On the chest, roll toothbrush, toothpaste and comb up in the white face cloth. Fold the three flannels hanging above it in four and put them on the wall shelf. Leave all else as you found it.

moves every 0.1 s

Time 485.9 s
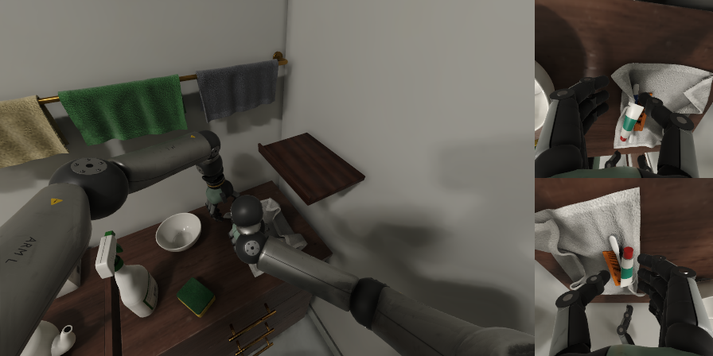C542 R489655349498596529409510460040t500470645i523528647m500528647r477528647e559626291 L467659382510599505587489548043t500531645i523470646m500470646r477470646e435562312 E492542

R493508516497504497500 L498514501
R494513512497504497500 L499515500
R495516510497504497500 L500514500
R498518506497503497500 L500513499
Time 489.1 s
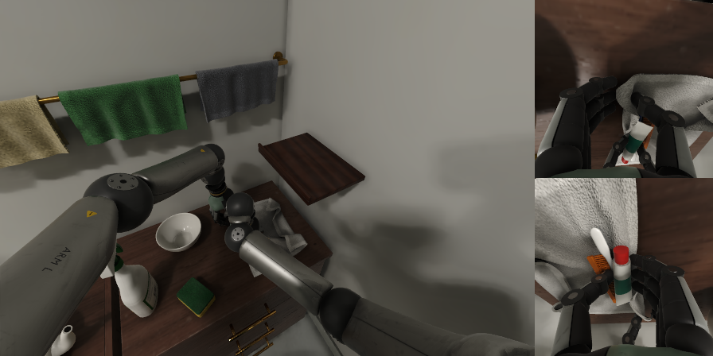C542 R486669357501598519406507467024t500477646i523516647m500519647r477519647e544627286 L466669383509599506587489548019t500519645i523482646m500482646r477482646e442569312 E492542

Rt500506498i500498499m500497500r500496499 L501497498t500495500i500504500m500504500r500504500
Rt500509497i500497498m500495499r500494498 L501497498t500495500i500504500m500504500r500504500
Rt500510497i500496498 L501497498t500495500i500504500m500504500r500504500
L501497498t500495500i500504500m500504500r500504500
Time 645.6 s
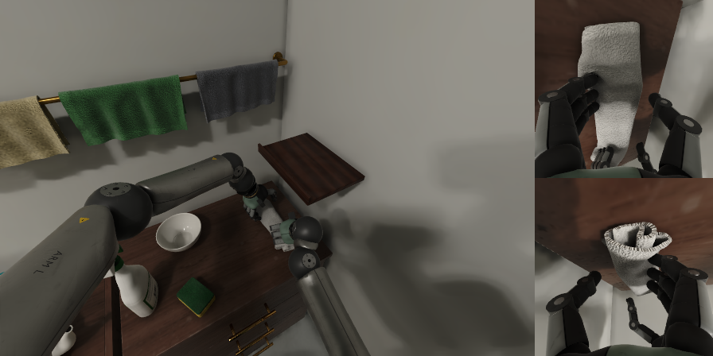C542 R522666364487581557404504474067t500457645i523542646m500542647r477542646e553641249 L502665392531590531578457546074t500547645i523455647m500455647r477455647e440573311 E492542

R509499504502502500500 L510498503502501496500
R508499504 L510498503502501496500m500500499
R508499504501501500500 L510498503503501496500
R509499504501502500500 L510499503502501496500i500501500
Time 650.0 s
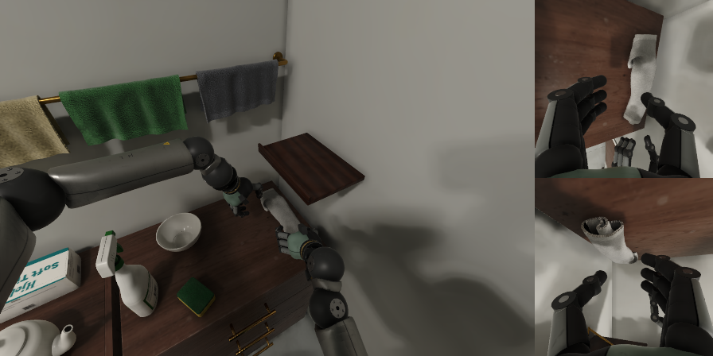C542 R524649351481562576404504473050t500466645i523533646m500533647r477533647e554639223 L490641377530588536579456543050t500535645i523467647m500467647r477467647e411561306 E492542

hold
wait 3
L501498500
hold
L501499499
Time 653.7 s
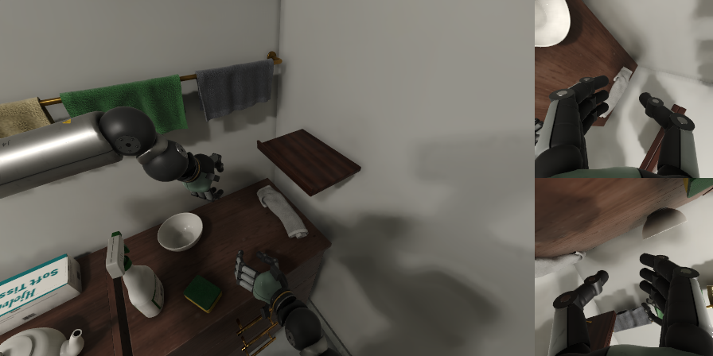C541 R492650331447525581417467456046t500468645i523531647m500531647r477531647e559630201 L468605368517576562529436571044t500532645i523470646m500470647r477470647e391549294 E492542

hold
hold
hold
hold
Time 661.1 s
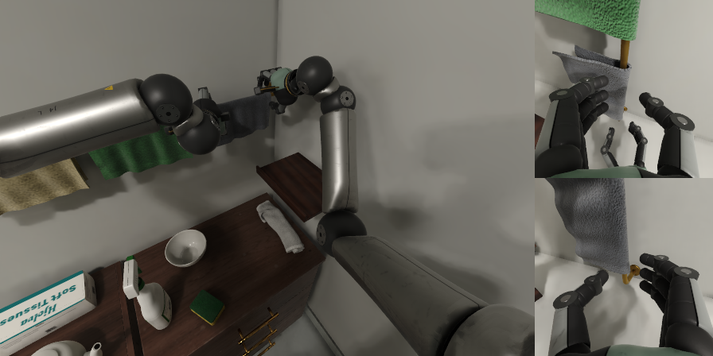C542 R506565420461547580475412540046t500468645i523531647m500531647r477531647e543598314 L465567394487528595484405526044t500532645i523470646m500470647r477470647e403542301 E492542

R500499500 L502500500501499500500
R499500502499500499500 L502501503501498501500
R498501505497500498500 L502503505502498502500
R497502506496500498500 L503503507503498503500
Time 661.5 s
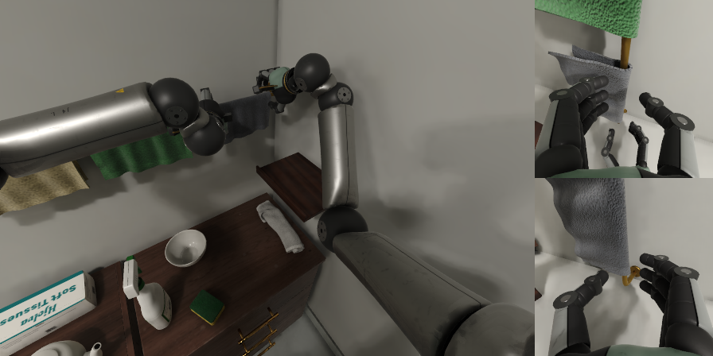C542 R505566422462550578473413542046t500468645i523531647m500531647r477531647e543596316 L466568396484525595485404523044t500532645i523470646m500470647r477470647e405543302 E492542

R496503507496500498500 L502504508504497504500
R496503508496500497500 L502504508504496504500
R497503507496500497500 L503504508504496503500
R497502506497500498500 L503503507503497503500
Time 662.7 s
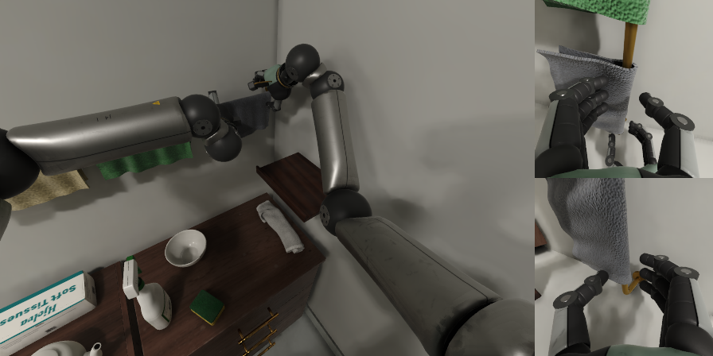C542 R503568428465558573469419549046t500468645i523531647m500531647r477531647e544587320 L467571403475516595491401514044t500532645i523470646m500470647r477470647e412544306 E492542

R500499498
R499499497
hold
hold
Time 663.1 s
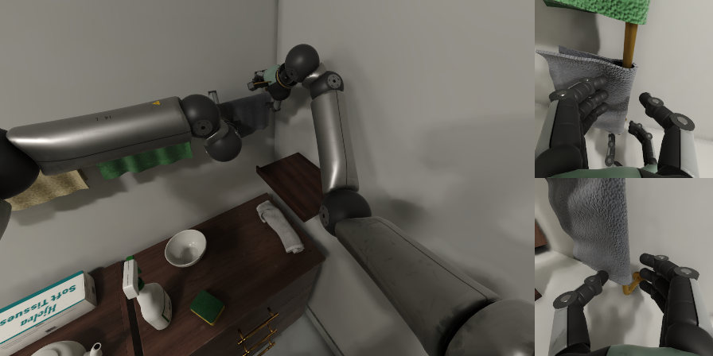C542 R503568427465558573469419549046t500468645i523531647m500531647r477531647e544588320 L467571403475516595491401514044t500532645i523470646m500470647r477470647e412544306 E492542

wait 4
R500499499 L500499499
R499500500 L499499500
R499501500 L498500502
R498501500 L498501503
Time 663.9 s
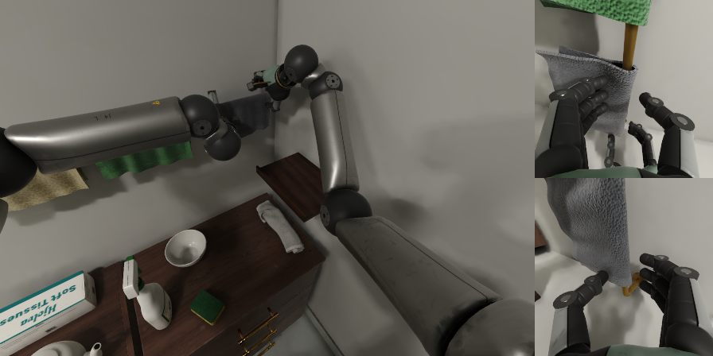C542 R502569428465558573469419549046t500468645i523531647m500531647r477531647e544587320 L466572404475516595491401514044t500532645i523470646m500470647r477470647e412543305 E492542

R498502501 L498500503
R498501501 L498499503
R498500501 L498500502
L499500501
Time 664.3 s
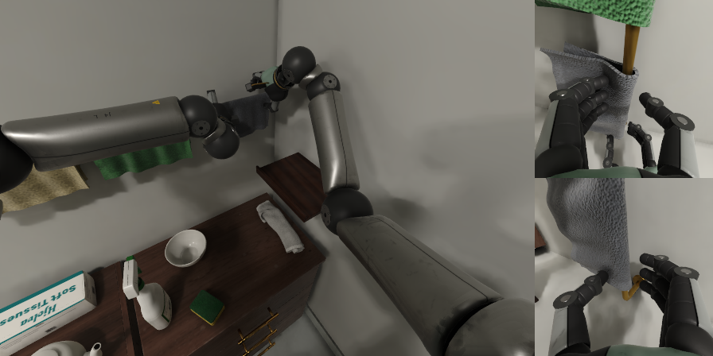C542 R501570429465558573469419549046t500468645i523531647m500531647r477531647e545587320 L465572406475516595491401514044t500532645i523470646m500470647r477470647e412541305 E492542

R500500499
R500500498
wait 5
Rt500502500i500498500m500498500r500498500 Lt500499500i500501500m500502500r500502500
Rt500505500i500495500m500495500r500495500 Lt500495500i500505500m500505500r500505500
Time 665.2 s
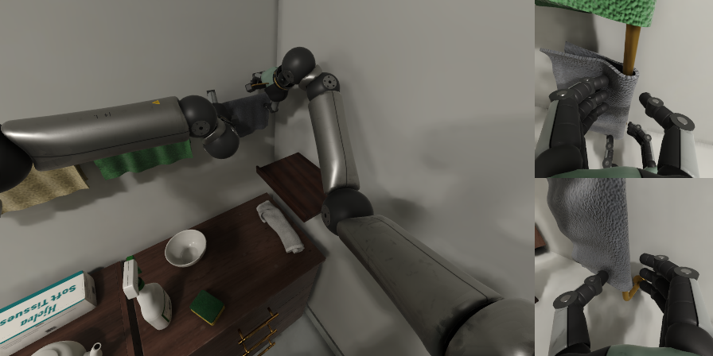C542 R501570429465558573469419549045t500468645i523531647m500531647r477531647e545587320 L465572406475516595491401514044t500532645i523470646m500470647r477470647e412541305 E492542

Rm500495500r500495500 Lm500505500
Rt500505500i500495500m500495500r500495500 Lt500495500i500505500m500505500r500505500
Rt500505500i500495500m500495500r500495500 Lt500495500i500504500m500505500r500505500
Rt500505500i500495500m500495500r500495500 Lt500495500i500504500m500505500r500505500
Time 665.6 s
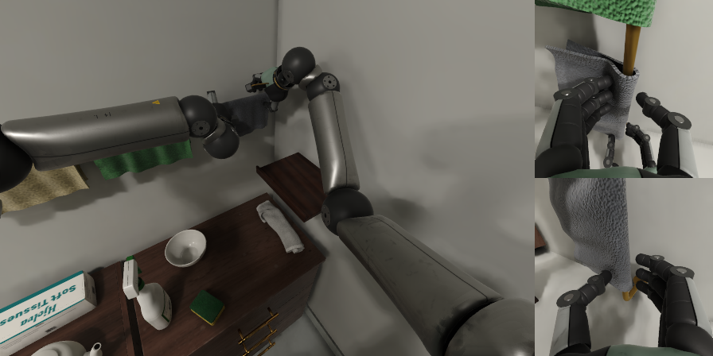C542 R501570429465558573469419549033t500474645i523525646m500525647r477525647e545587320 L465572406475516595491401514033t500527645i523475646m500476647r477476647e412541305 E492542

Rt500505500i500495500m500495500r500495500 Lt500496500i500504500m500505500r500505500
Rt500505500i500495500m500495500r500495500 Lt500496500i500504500m500505500r500505500
Rt500505500i500495500m500495500r500495500 Lt500496500i500504500m500505500r500505500
Rt500505500i500495500m500495500r500495500 Lt500496500i500504500m500505500r500505500
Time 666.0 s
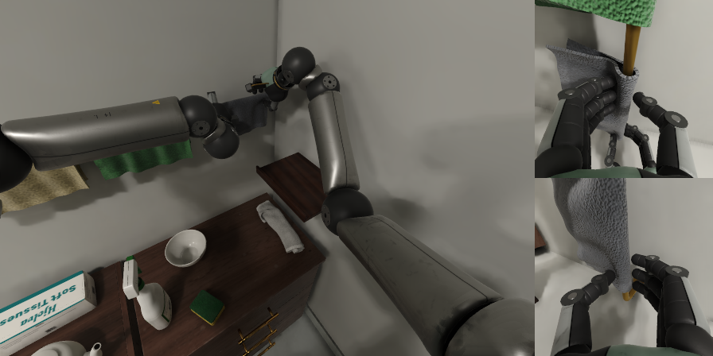C542 R501570429465558573469419549022t500479645i523519646m500519647r477519647e545587320 L465572406475516595491401514022t500522645i523480646m500482647r477482647e412541305 E492542

Rt500505500i500495500m500495500r500495500 Lt500496500i500505500m500505500r500505500
Rt500505500i500495500m500495500r500495500 Lt500496500m500505500r500505500
Rt500505500i500495500m500495500r500495500 Lt500496500i500505500m500505500r500505500
Rt500501500i500495500m500494500r500494500 Lt500495500i500505500m500506500r500505500
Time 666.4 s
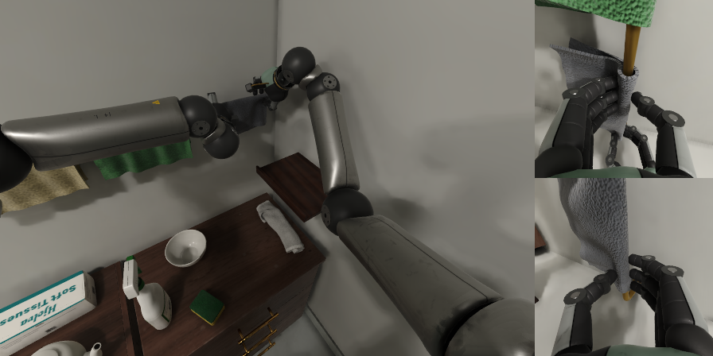C542 R501570429465558573469419549017t500481646i523515647m500515647r477515647e545587320 L465572406475516595491401514016t500519645i523484647m500485647r477487647e412541305 E492542

Ri500494499m500493499r500493499 Lt500495500i500505500m500507499r500506500
Rt500502499i500493499m500492499r500492499 Lt500499500i500506500m500508499r500506500
Ri500493499m500492499r500492499 Li500506499m500504498r500507499
Ri500493499m500496499r500497499 Lt500498499i500507499r500509499
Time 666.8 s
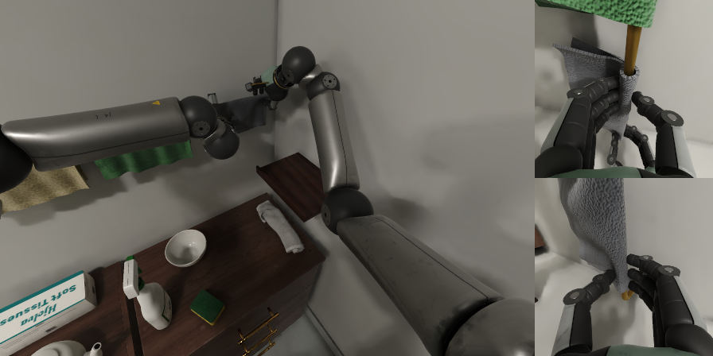C542 R501569429465558574469419549016t500478646i523512648m500512649r477512648e545587320 L465572406475516595491401514016t500520646i523488648m500487648r477489648e412541305 E492542

Ri500492499 L500498500i500508499r500506498
Rt500506498i500496498m500494498r500495498 Lr500504498
Rt500509497i500494497m500492497r500493498 Li500504498m500502499r500505498
Rt500513495i500492496m500490496r500491497 Lt500492497i500505497m500504498r500507497
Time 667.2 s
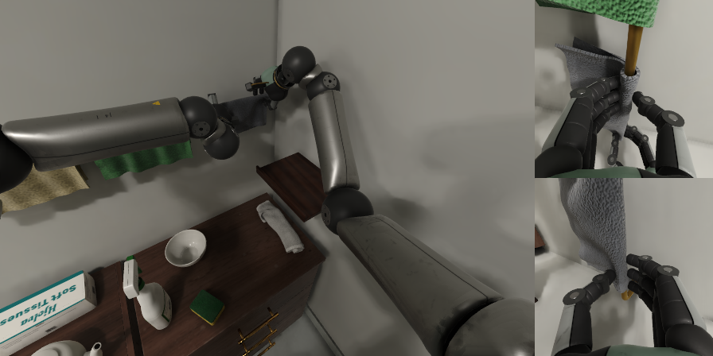C542 R501569429465558574469419549015t500479646i523512648m500512648r477511648e545587320 L465573406475516596491401514016t500521646i523489648m500487647r477490648e412541305 E492542

Rt500513495 Lt500488496i500507497m500506498r500509497
Lt500487495i500509496m500507497r500510496
Rr500491497 Lm500507498
hold
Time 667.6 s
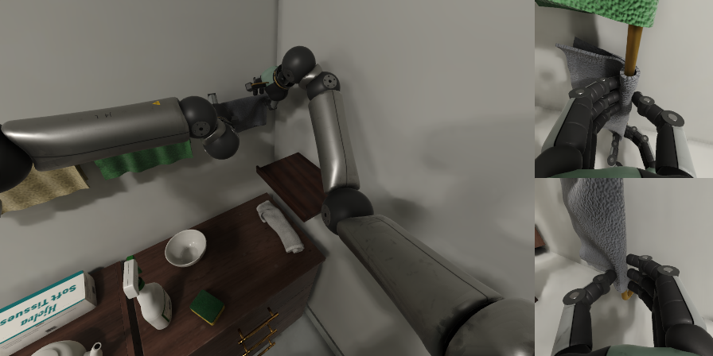C542 R501569429465558574469419549014t500480645i523512648m500512648r477511648e545587320 L465572406475516596491401514014t500520646i523489648m500487647r477490648e412541305 E492542

hold
hold
hold
hold
hold
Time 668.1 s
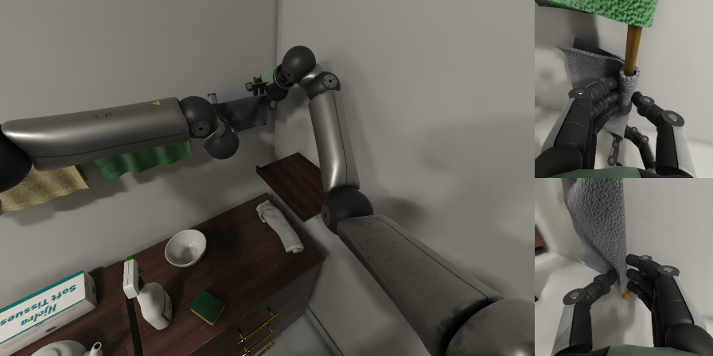C542 R501569429465558574469419549012t500481645i523512648m500511648r477510648e545587321 L465572406475516596491401514014t500519645i523488648m500487647r477490648e412541305 E492542

hold
hold
hold
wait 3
R500502499 L501498498
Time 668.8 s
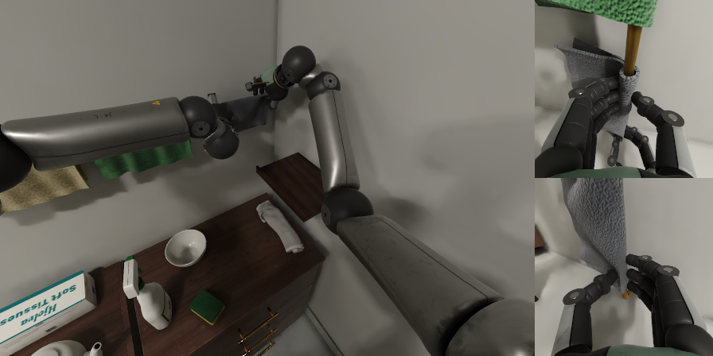C542 R501569429465558574469419549012t500481645i523512648m500511648r477510647e545587321 L465572406475516596491401514014t500519645i523488648m500487647r477490648e412541305 E492542

R501501498 L502497497i500509497
R501501497 L502497496
R501501497 L502497496
R501500497 L502498496
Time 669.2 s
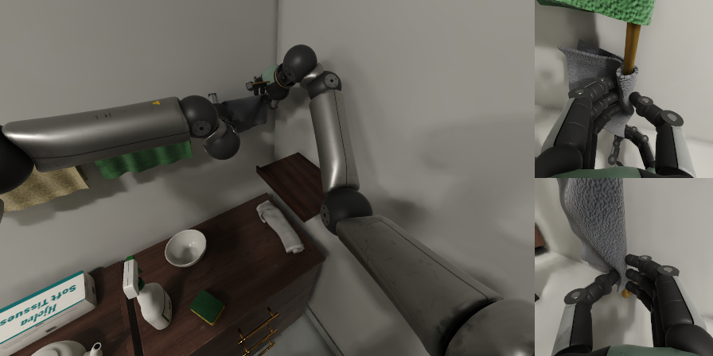C542 R502568428465558574469419549008t500485644i523511647m500510647r477508647e544587320 L466572405475516596491401514011t500516644i523486649m500487648r477493647e412541305 E492542

R501500497 L502498496
R501500496 L501498496
R502500496 L501498496
R502499496 L502497495
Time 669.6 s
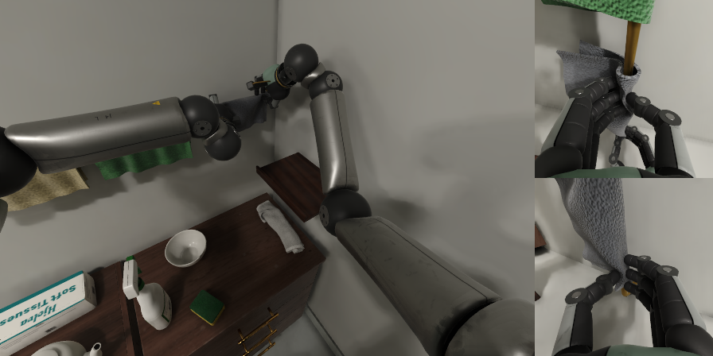C542 R502568427465558574469419549006t500486643i523509647m500509647r477506646e544587320 L466572404475516596490402514005t500511642i523486649m500488647r477498645e412543305 E492542

R502499495 L503497495t500496499
R501499496 L503497495r500502500
R501498496i500497499 L502498495
R501497496 L501498496t500496499m500506498
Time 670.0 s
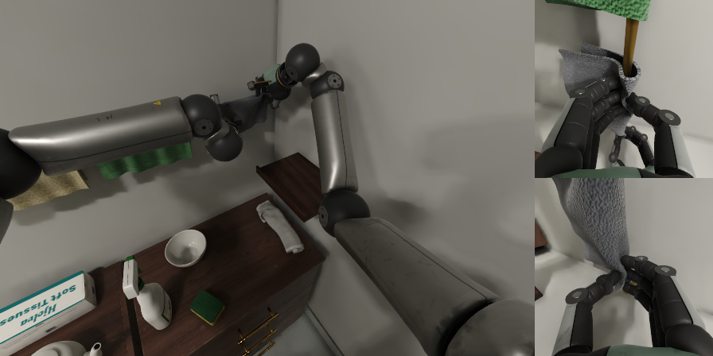C542 R503568426465558573469419549004t500487643i523505645m500509647r477503645e543588319 L467571403475516595490402514004t500511643i523490647m500489647r477499645e413544306 E492542

R501497496 L501499496i500508497r500503499
R501497496m500493498 L501499496
R502497496 L502499496i500507498m500507498
R502497496t500506498 L502499495t500495498
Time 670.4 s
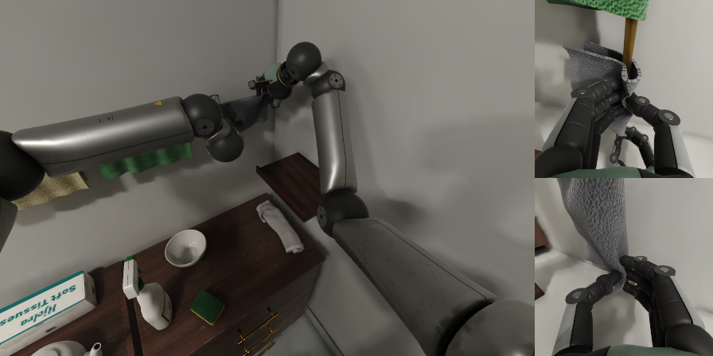C542 R503567425465558573469419549004t500487643i523504645m500508647r477503645e542588319 L468571402475516595490401514004t500511643i523493646m500489647r477500645e413545306 E492542

R502497496 L502499495
R502497496 L502499495
R501497496i500499500m500493497r500498499 L502499495m500507497
L502499496r500503499
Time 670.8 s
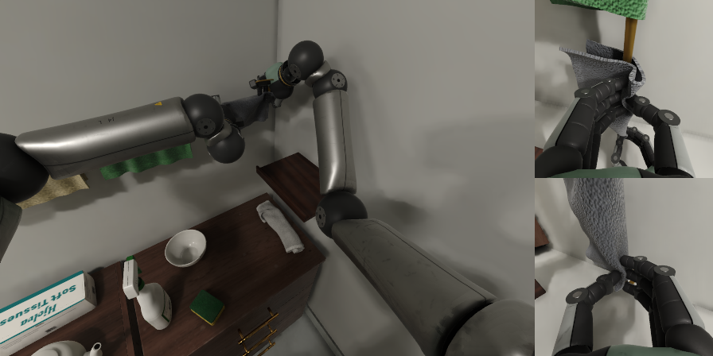C542 R504566424465558573469419549004t500487643i523504645m500509647r477503645e542588319 L468571401475516595491401514003t500511643i523497645m500489647r477500645e413547306 E492542

hold
Rr500499500
hold
hold
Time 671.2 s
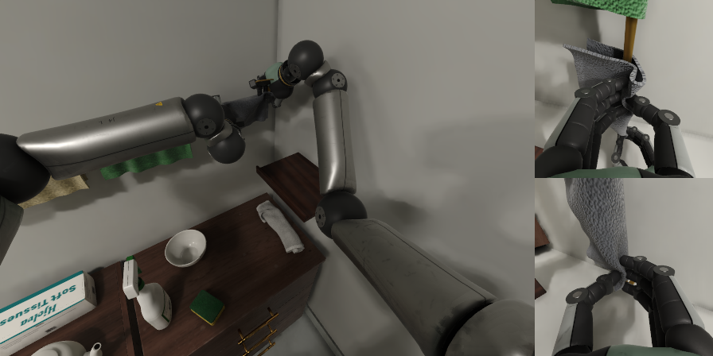C542 R504566424465558573469419549004t500487643i523504645m500508647r477502645e541588319 L469571400475516595491401514003t500511643i523497645m500489647r477501645e413547306 E492542

hold
L501498497
hold
hold
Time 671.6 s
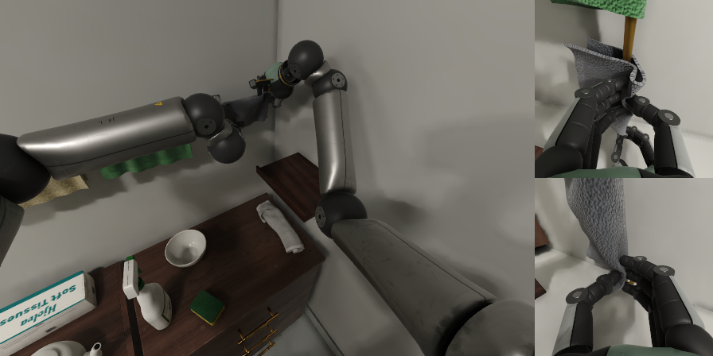C542 R504566424465558573469419549004t500487643i523504645m500508647r477502645e541588319 L469571400475516595491401514003t500511643i523497645m500489647r477501645e414547306 E492542

hold
hold
hold
hold
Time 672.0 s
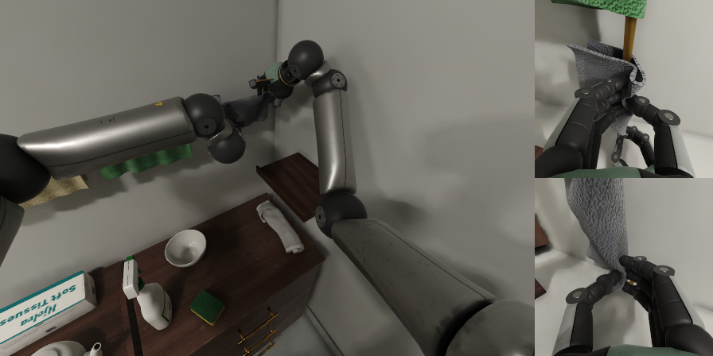C542 R504566424465558573469419549004t500487643i523504645m500508647r477502645e541588319 L469571400475516595491401514003t500511643i523497645m500489647r477501645e414547306 E492542

hold
hold
R501499497 L501499496
R504499492503501501500 L502497492499503500500
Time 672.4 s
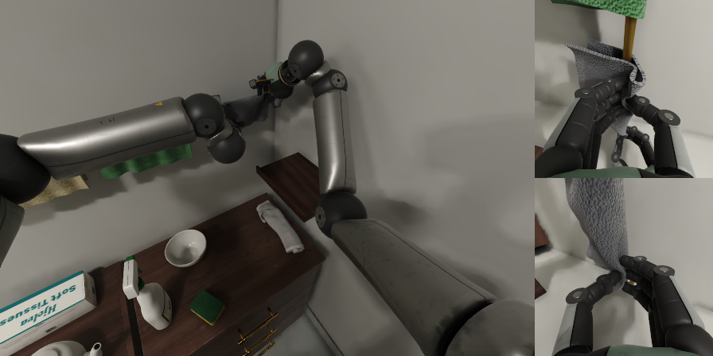C542 R504566424465558573469419549004t500487643i523504645m500508647r477502645e541588319 L469571400475516595491401514003t500511643i523497645m500489647r477501645e414547306 E492542

R507500487506502503500 L503496488498507499500
R510500480509503506500 L502494481498510499500
R512500475512504507500 L503494476497512499500
R512500472513505507500t500506498i500499500 L502495473496513498500
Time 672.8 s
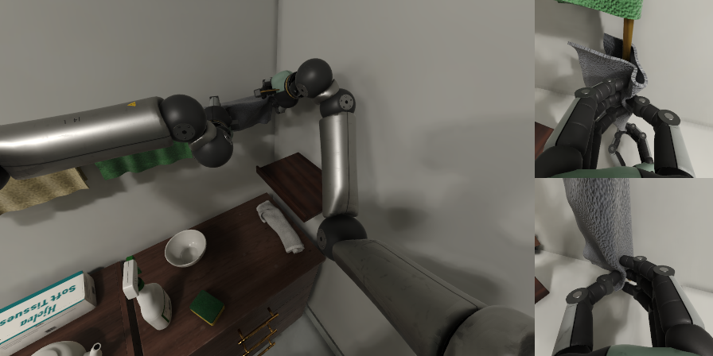C542 R508566417465545582477411540004t500487643i523504645m500509647r477502645e544602312 L470569394489520597492402519003t500511643i523498645m500489647r477501645e404541301 E492542

R512501470513505507500m500492497 L499496471495513497500
R509502469512505507500 L492498472493509497500e471490478
R506503468512505507500 L485499475492506496500e474495480
R500503469510505506500t500506498i500498499 L480501478491502495500e477499481
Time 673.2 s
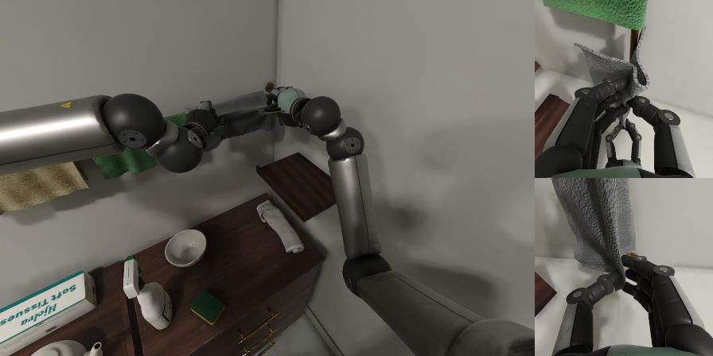C542 R511567404467525591490403523004t500487643i523504646m500509648r477502645e561618301 L468568383504529596490405529003t500511643i523498645m500490647r477500645e391537292 E492542

R494505471508505504500 L476504480491499496500e481499483
R486506478503504502500m500491497 L473506482492497496500e482500483
R480508484498503499500 L472507483492496496500e483501483
R475508487496502497500 L471509483492496497500t500494498e484501483
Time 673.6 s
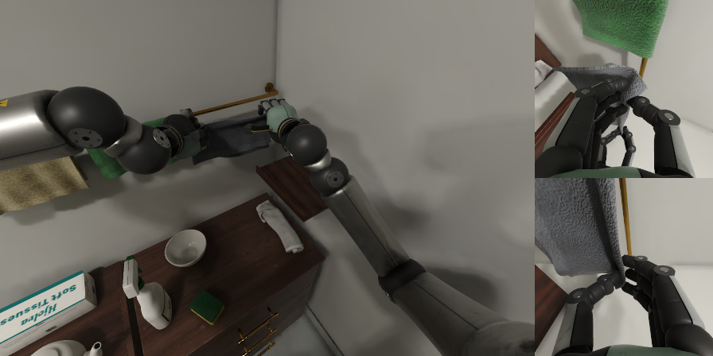C542 R505569394471519594494402518004t500488643i523505646m500509648r477502645e577617300 L459571376505539592484409539003t500511643i523498645m500490647r477500646e383536285 E492542

R474509488495502497500r500499500 L471510483492496497500
R475509488494502496500 L473511483492496497500
R476508488494501496500 L475511483493497497500i500502499
R475509488494501496500 L476512484493496498500
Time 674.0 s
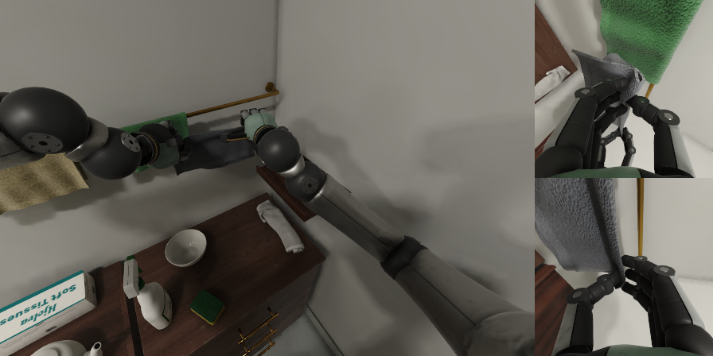C542 R492574387473529592489404527004t500487644i523505646m500509648r477502645e577609307 L447576368503550587477416549003t500511643i523498645m500490647r477500646e376537277 E492542

R475510488493501495500 L477514484493496498500
R475511489493501495500 L479518485493497498500
R475514489493501496500 L483521487494497499500
R478517490493502495500 L491525491496498500500
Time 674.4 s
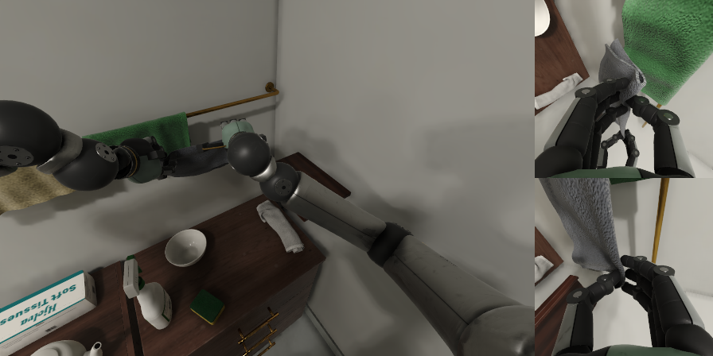C542 R480581382477539589484408536004t500487644i523504645m500509648r477502645e569604313 L438585361501558581473422556003t500510643i523498645m500489647r477501645e371541270 E492542

R483521492493501495500r500499499 L498528496498500501500m500508497e498511500
R492525494494501497500 L503530498499501502500e499512501
R500530496494501499500 L504529499500502502500
R504530496495500500500 L505530498500502502500
